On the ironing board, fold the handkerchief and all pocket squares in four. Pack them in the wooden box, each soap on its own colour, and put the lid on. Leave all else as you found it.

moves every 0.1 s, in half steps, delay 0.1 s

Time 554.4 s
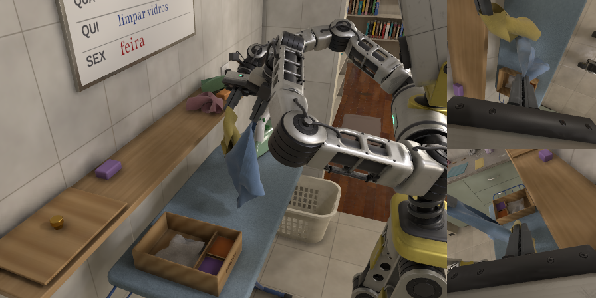C530 R506619507456557431416500554002e600576558 L524612475466593515586537464002e537586400

hold
hold
hold
hold
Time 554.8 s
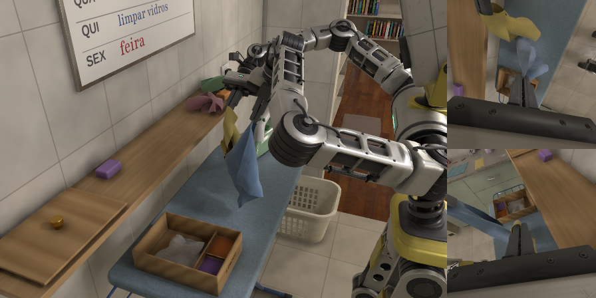C530 R506619507456557431416500554002e600576558 L524612475466593515586537464002e537586400

hold
hold
hold
hold
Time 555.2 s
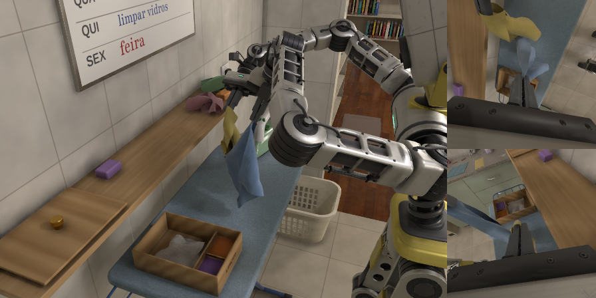C530 R506619507456557431416500554002e600576558 L524612475466593515586537464002e537586400

R500502502 L494510497500498502500
R502504502502500500500 L487520492501496504500
R504508503504500499500 L479532487501492506500e499510480
R505510505 L476542483501490506500
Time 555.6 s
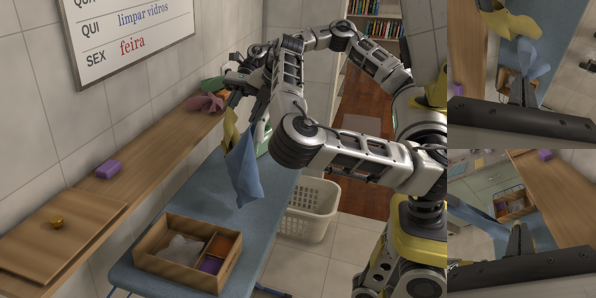C530 R506620507456558431416500554002e600576558 L523614475464592514586539466002e537587399

R507514505504500499500e503508508 L476546483503490508500
R507516507504500499500e503510510 L479550487503490508500
R505516507503502496500e501506506 L485552490503488508500
R505516505503502496500 L493552495503490508500
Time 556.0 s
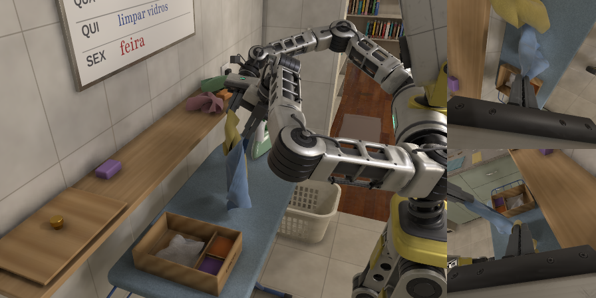C530 R508623508457560433416499554002e601577560 L518624471458590513586544473002e536591394

R505520505504500497500 L498552498503492508500
R505522507 L504552503503494508500
R507526509502502498500 L509554507501494508500
R507528509503502496500 L515554510501496508500
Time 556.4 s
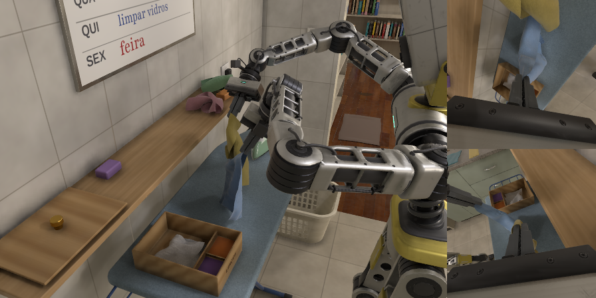C530 R509627510458563434416500554002e601578560 L517635471452587512584550480002e535597393

R505528509e499518508 L519552511503498510500
R503528508502500498500e501520510 L521554511503498508500
R505528509504500499500e501514508 L522554513501496508500
R505528507504500499500e499508504 L524552513501496508500
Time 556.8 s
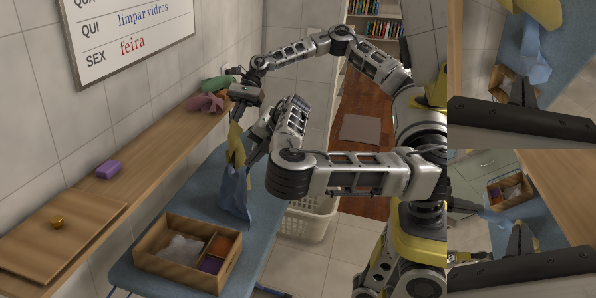C530 R510633511459565436416501555002e601581562 L521647473446583512581556483002e534602396

R505526507504500499500 L525552511501498508500
R505526507504498499500 L525550509501498508500
R505524505504496503500 L525548509503498508500
R507524505505494505500 L527548510503500508500
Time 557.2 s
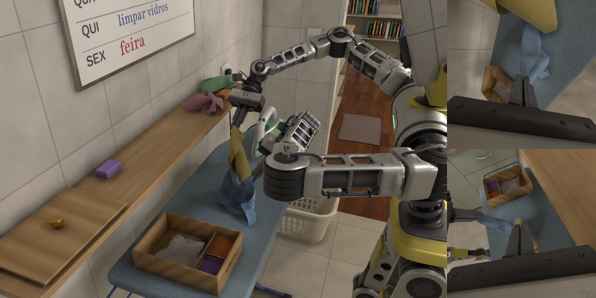C530 R511638513459567438416500554002e601583563 L525657475441580511578560485002e534608402

R507520505507490507500 L529548512501500510500
R505520505509490507500 L529546510501500510500
R505520505509490509500 L529546510501500508500e505526535
R506520503509490509500 L531546508501500508500
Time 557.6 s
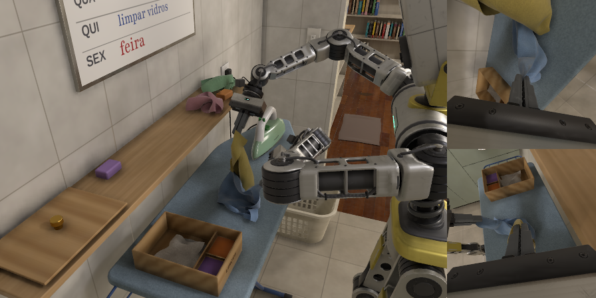C530 R512644514461568439413493548002e601585564 L532669478434574512573567486002e534616408

R508520501509488507500 L533544508503500508500
R508520501509488507500 L535544509503500508500
R508518501509488509500 L535544509501500508500
R508518499511488509500 L535542509501502508500
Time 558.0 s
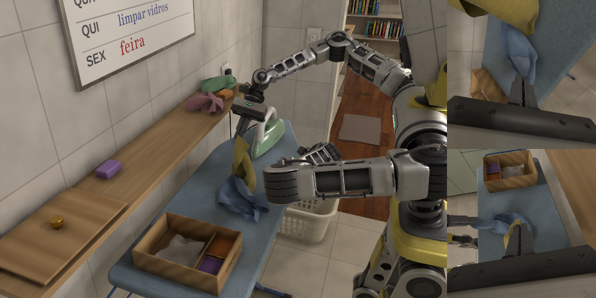C530 R514648514462570440410485540002e601587565 L539679479430570514569572487002e536623416

R510518497511488508500 L537540507501502508500
R515516494509488507500 L538540505501504508500
R515514494509490507500 L538536505501504508500
R515514494509490505500 L535532507501502506500
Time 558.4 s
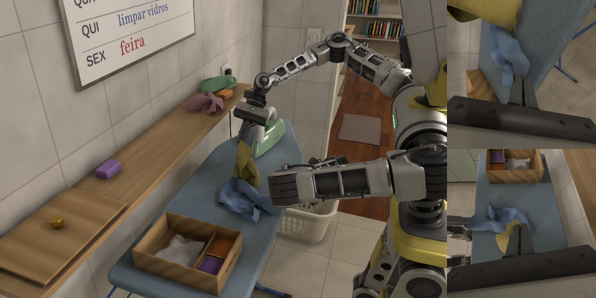C530 R516652514463572442408476530002e602588565 L547688481426565515564576487002e540631423

R511510495508492503500 L528526504501502506500e517520526
R509508495504494503500 L520518503
L510508501
hold
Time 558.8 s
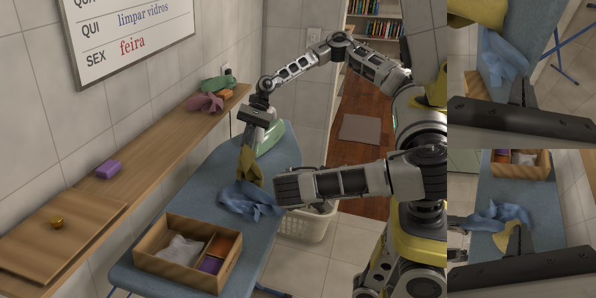C530 R519654513464574444407472523002e602587566 L554694482423561517560579487002e544636428

R500500500502500500500
hold
hold
hold
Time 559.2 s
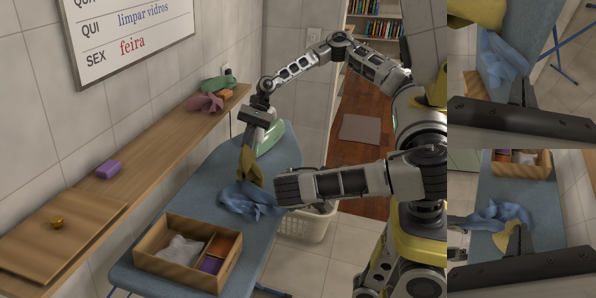C530 R519654513464575444407472523002e602587566 L554694482423562517560579486002e544636428

hold
R498494500498504500500
R496486501496510497500
R494478503494518497500
R492472501495522495500
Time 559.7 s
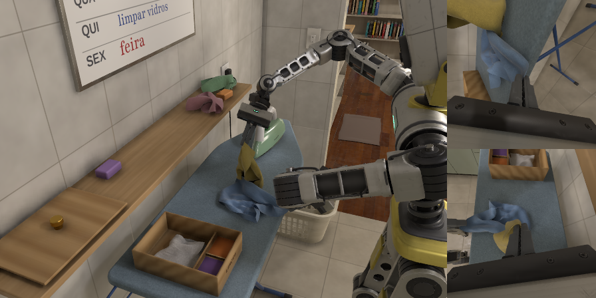C530 R518652513462574445408473528002e603586566 L554694482423562517560579486002e544636428

R490468501493526495500e510478497
R490468501493528495500e508480497
R490468501493530495500e510478497
R490470499493530495500e509476495
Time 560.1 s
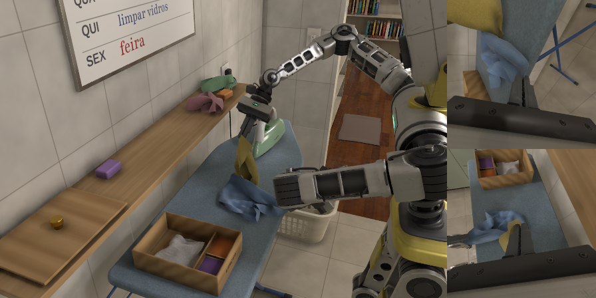C530 R516646513454573449415479547002e605581565 L554694482423562517560579486002e544636428

R492472499492528497500e509474493
R492474497492528497500e508468487
R492474497492530497500e505462480
R493472495494530497500e503458474
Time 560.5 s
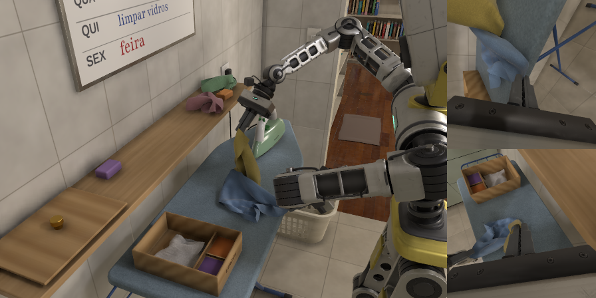C530 R515640513445571456427484566002e607575563 L554694482423562517560579486002e544636428

R493472493494530497500e502454468
R491474491494532497500e501450460
R491476491494532499500
R491478491494530499500
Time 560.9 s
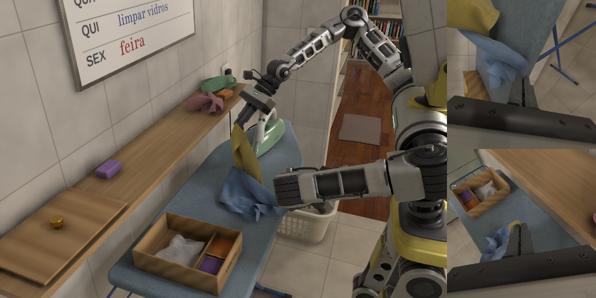C530 R513634511438571465441488580002e607565556 L554694482423562517560579486002e544636428

R493482491494530499500e497454445
R493486491494532499500e497470459
R493490491494532499500e495480465
R493492491494532499500e493482463
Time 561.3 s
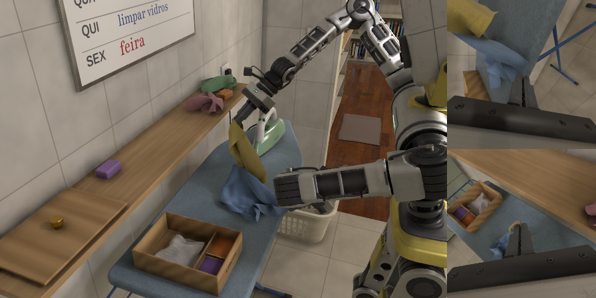C530 R511630509431570479463492593002e606556545 L554694482423562517560579486002e544636428

R493496491494532499500e491484460
R493498489494530501500e490490468
R493500489496530501500e486502484
R493500489496532503500e483510494
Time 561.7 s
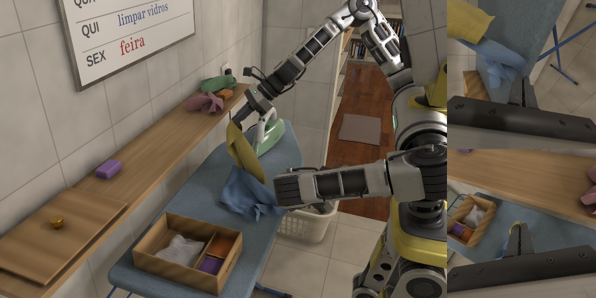C530 R510629507428569492485495599002e605552537 L554694482423562517560579486002e544636428

R493498489496532503500e480514495
R496498487496530501500e478516495
R496500487496530501500e476516495
R498502488496526501500e476518495
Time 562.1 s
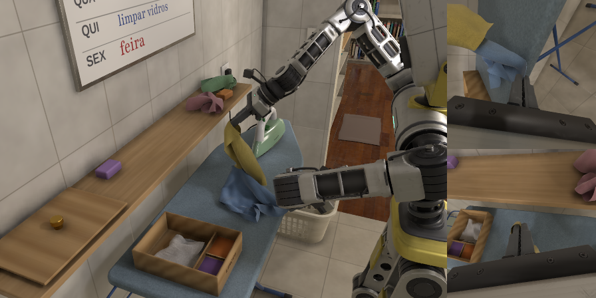C530 R509629504427568507508498600002e600555536 L554694482423562517560579486002e544636428

R497500492498520502500e482514496
R499500494498514502500e486510496
hold
hold
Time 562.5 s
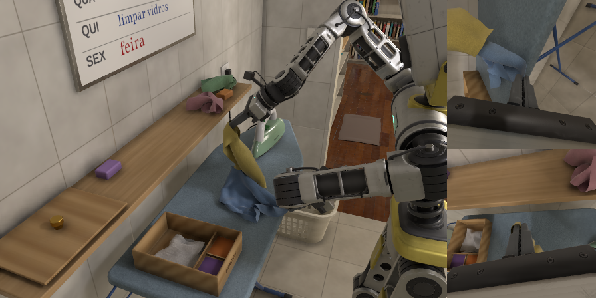C530 R508629502427567516522500598002e596558535 L554694482423562517560579486002e544636428

R500500500500500500500
hold
hold
hold
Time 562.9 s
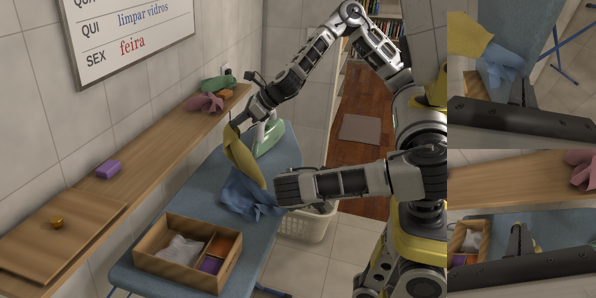C530 R508629502427567516522500598002e596558535 L554694482423562517560579486002e544636428

hold
hold
R504494499500502500500e501502504
R511488495e503504508 L498500502
R517484490500504500500e505502511 L494498503
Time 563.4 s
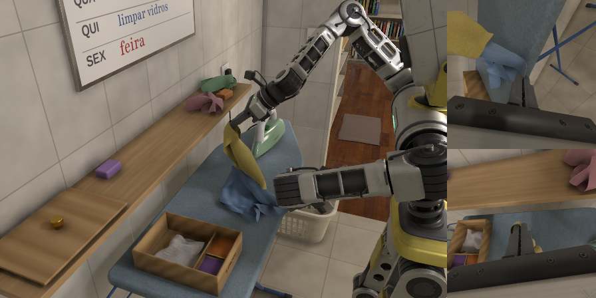C530 R508629502427567516522500598002e596558535 L554694482423562517560579486002e544636428

R522478487500504500500e508494503 L492498503
R526474485500504500500 L491498505
R528472484502506500500 L491496507
R527470481500506500500 L491496509500502498500
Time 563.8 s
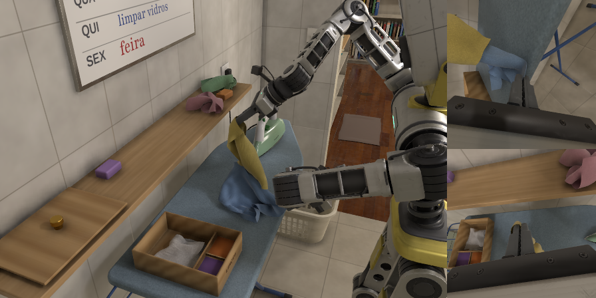C530 R514624499428567519525500597002e598557536 L552693483423562517560579486002e544635428

R527472479500506500500 L491496511
R527472479500506500500 L491496511500500498500
R527472479500508500500 L491494511500500498500
R527472477500508498500 L488494513499500496500
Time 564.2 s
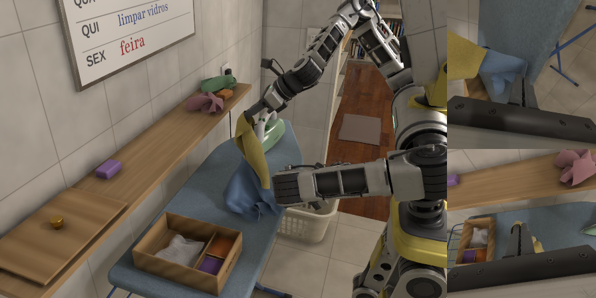C530 R520617495429566522530500596002e601553534 L550692485424563518561578486002e543634428

R527474477500510498500 L488496513
R527470475500512498500 L488494517499498496500
R530468472498512498500 L487494521499498494500
R530470472498512498500e514480468 L487492524499498494500
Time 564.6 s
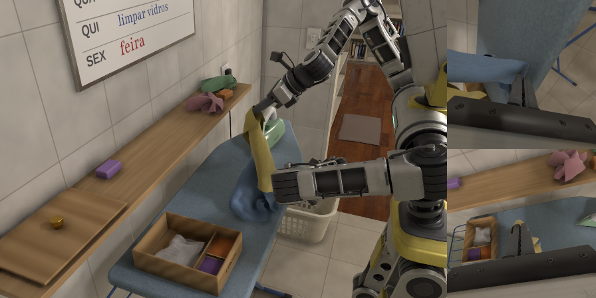C530 R525612490431567527536500593002e604549529 L548691488426565516563576486002e543633428

R526474473499514496500 L488492527501498494500
R517480476499514496500 L494492527501496494500
R509488481500514498500 L501492526499494496500
R502496486500512500500 L508492529499492496500
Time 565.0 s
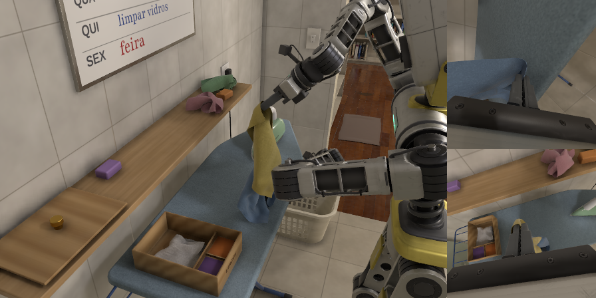C530 R531606483436570533546500589002e606546522 L546689494429569514568572487002e543631430

R499500490500512500500 L514492532501492496500
R497500492500512500500 L516492534501490496500
R495500493500512500500 L514492534500490498500e521500539
R497500496500508500500 L510494528498492498500e518498533
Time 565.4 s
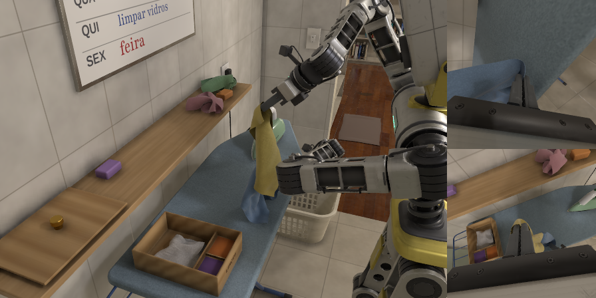C530 R531606481439569538553500585002e604546516 L548688500430571509570571491002e547632437

R498500498500506500500 L509496521e513500522
L507498511500498498500e507500511
hold
hold
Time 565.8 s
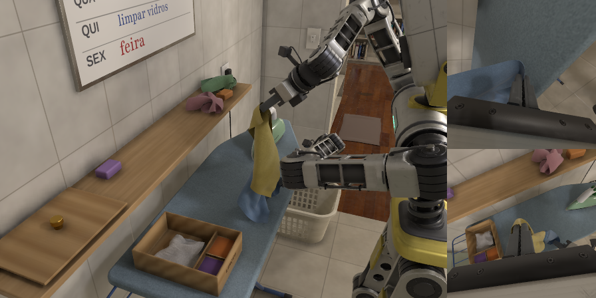C530 R530606481441570541557500582002e603546514 L550687505431572506571570494002e550632442

hold
hold
hold
hold
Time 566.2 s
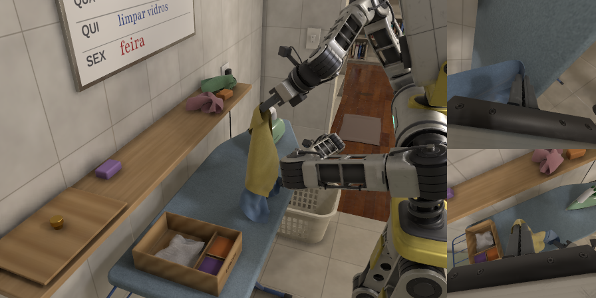C530 R530606481441570541557500582002e603546514 L550687505431572506572570494002e550632442

hold
hold
hold
hold
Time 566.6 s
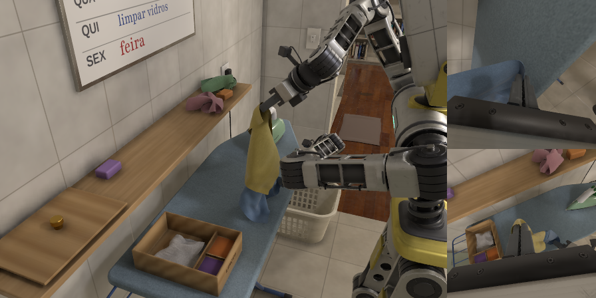C530 R530606481441569541557500582002e603546514 L550687505431572506571570494002e550632442

hold
hold
hold
hold
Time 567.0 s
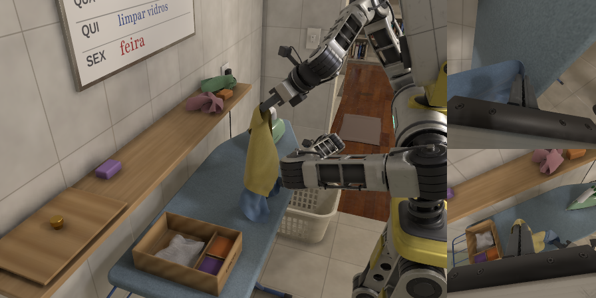C530 R530606481441569541557500582002e603546514 L550687505431572506571570494002e550632442

hold
hold
hold
hold
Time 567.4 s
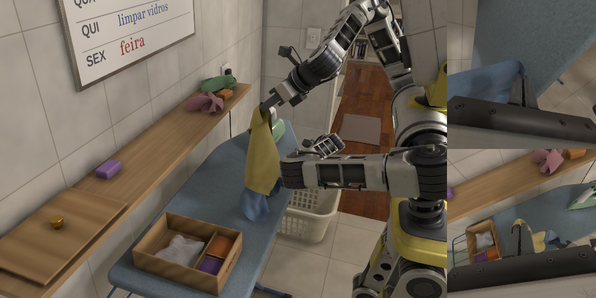C530 R530606481441569541557500582002e603546514 L550687505431572506571570494002e550632442

hold
hold
hold
hold
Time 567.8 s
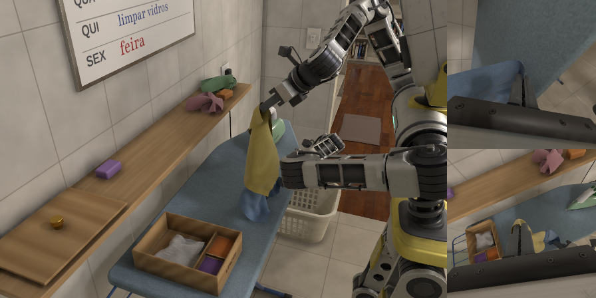C530 R530606481441569541557500582002e603546514 L550687505431572506571570494002e550632442

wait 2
R494502501 L502502500
R487506504500498500500 L504504499
R479510507500496500500 L506506497500502502500
R474514511500494500500 L511506495
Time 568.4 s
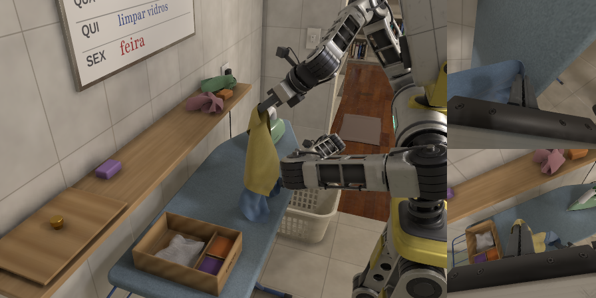C530 R528607481441569541556500583002e602547514 L551687505430572506571570494002e550632442

R472518512500492502500 L513508496500502502500
R470518512498492502500 L515508496500502502500
R470520514500492500500 L515508494500502502500
R470522514500492500500 L513508494500502502500
